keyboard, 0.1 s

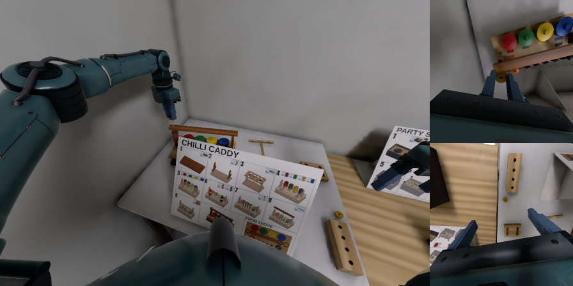R 474 323 193, 0 100 0, -100 0 4, 110. L -186 324 529, 0 100 0, 80 0 -60, 23. Base. Camera 564, 0 67 74, 100 0 0

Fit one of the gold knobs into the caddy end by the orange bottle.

L> x23
